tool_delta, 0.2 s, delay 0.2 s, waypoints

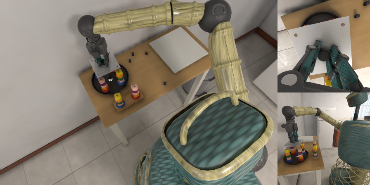R -226 716 539, 1 100 0, 100 -1 -3, 25. Base. Camera 905, -5 90 44, 100 6 0

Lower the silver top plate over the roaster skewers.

R500500503500500498475 B500500500
